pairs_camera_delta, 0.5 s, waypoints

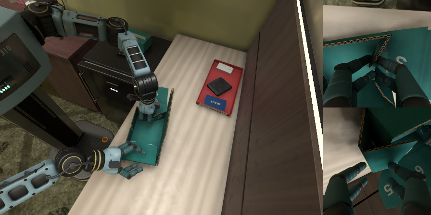R -84 187 571, 76 18 62, 18 -98 6, 42, tips 19 -29 131, 19 29 131, -19 29 131, -19 -29 131. L -56 41 725, -2 56 83, 33 -78 53, 0, tips 19 -2 127, 19 -17 130, -19 -9 127, -19 5 125. Base. Camera 1534, 4 -54 -84

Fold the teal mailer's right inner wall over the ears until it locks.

R: position x=+8 y=-14 z=+15 rotation rx=+5.0 ry=+5.2 rz=-0.5 grip=+1 index index_x=+0 index_y=+0 index_z=+0 middle middle_x=+0 middle_y=+0 middle_z=+0 ring ring_x=+0 ring_y=+0 ring_z=+0 | L: position x=+0 y=+2 z=+5 rotation rx=+0.4 ry=-0.2 rz=-0.2 thumb thumb_x=+2 thumb_y=-15 thumb_z=-10 index index_x=+0 index_y=+19 index_z=-7 middle middle_x=+0 middle_y=+15 middle_z=-7 ring ring_x=+0 ring_y=-10 ring_z=-5 | base forward=+0 left=+0 turn_left=+0.0
